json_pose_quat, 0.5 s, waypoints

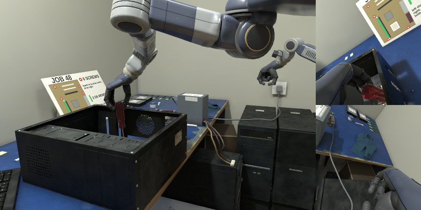R 525 -341 191, 0 0 -100, 99 17 0, 8, tips 18 31 106, 18 63 108, 7 43 74, -10 40 66, -22 39 60. L 477 456 182, 2 0 -100, -61 -79 -1, 22, tips 16 -30 124, 23 -69 125, 5 -65 125, -13 -62 121, -28 -65 109. Base. Camera -439 681 411, 90 -38 -24, -39 -92 -2
{"right": {"position": [0.525, -0.341, 0.191], "rotation": [0.002, -0.644, -0.765, 0.001], "gripper": 0.008, "thumb": [0.018, 0.031, 0.106], "index": [0.018, 0.063, 0.108], "middle": [0.007, 0.043, 0.074], "ring": [-0.010, 0.040, 0.066], "little": [-0.022, 0.039, 0.060]}, "left": {"position": [0.477, 0.456, 0.182], "rotation": [0.002, -0.946, 0.323, -0.011], "gripper": 0.022, "thumb": [0.016, -0.030, 0.124], "index": [0.023, -0.069, 0.125], "middle": [0.005, -0.065, 0.125], "ring": [-0.013, -0.062, 0.121], "little": [-0.028, -0.065, 0.109]}, "base": [0.000, 0.000, 0.000]}

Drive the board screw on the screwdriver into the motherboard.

{"right": {"position": [0.523, -0.340, 0.192], "rotation": [0.001, -0.644, -0.765, 0.001], "index": [0.017, 0.064, 0.108], "middle": [0.006, 0.043, 0.073], "ring": [-0.010, 0.040, 0.065], "little": [-0.021, 0.039, 0.059]}, "left": {"position": [0.476, 0.460, 0.179], "rotation": [0.032, -0.824, 0.565, -0.029], "gripper": 0.007, "thumb": [0.021, -0.066, 0.108], "index": [0.020, -0.040, 0.113], "middle": [0.005, -0.055, 0.121], "ring": [-0.013, -0.063, 0.121], "little": [-0.028, -0.066, 0.109]}}
